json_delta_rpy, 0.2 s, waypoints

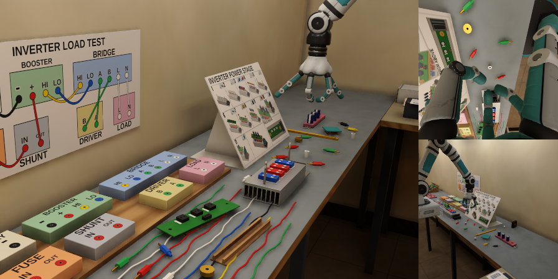R 495 63 179, -3 4 -100, -57 82 5, 23, tips 0 -20 132, 111 -36 131, 11 16 133, -11 16 132, -113 -37 129. Base. Camera 99 1610 523, 43 -85 -30, -89 -46 5

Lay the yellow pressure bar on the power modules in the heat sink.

{"arm": {"position": {"x": 6.0, "y": -50.1, "z": -10.2}, "rotation": {"roll": -0.1, "pitch": 0.1, "yaw": -7.9}, "thumb": {"thumb_x": 0.0, "thumb_y": 0.7, "thumb_z": -0.8}, "index": {"index_x": 2.2, "index_y": -0.3, "index_z": -2.1}, "middle": {"middle_x": 0.1, "middle_y": 0.3, "middle_z": 0.2}, "ring": {"ring_x": -0.2, "ring_y": 0.2, "ring_z": 0.2}, "little": {"little_x": -0.5, "little_y": -0.3, "little_z": -0.4}}, "base": {"forward": 0.0, "left": 0.2, "turn_left": 0.0}}
